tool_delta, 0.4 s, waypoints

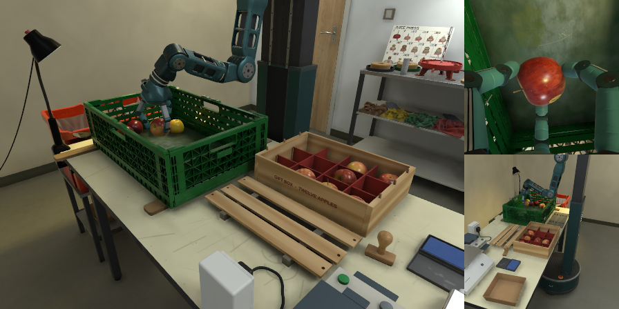R -252 373 967, -4 99 14, 99 2 11, 63, tips 0 -41 152, 33 19 152, -35 20 152. Base. Camera 532, 0 45 89, 100 0 0

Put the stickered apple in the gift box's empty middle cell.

R420560437496499472485t500515496i483488494m519488494 B500500500
